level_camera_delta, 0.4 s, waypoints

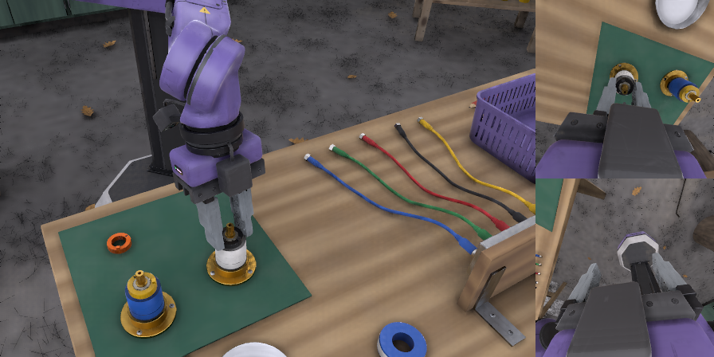R -321 242 721, 0 100 0, -96 0 27, 94. L -37 436 412, 11 98 -15, -81 0 -59, 31. Camera 506, 2 65 76, 100 -3 0

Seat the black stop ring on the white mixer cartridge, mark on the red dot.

R500500500 L500500500500500500517
